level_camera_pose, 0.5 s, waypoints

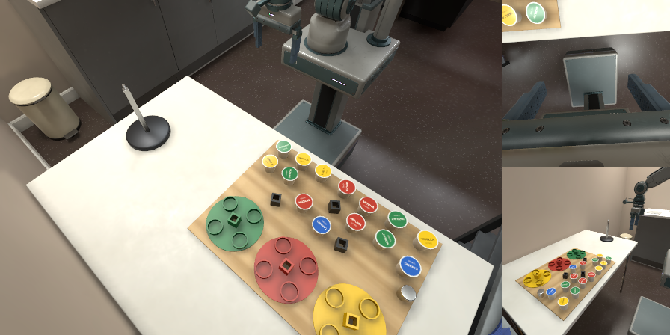R 55 456 686, 0 100 0, -77 0 64, 110. Base. Camera 743, -2 84 54, 100 3 0
R514614422500600500423500564110 B500500500

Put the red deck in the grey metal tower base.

R514614421500600500423500564110 B608513638
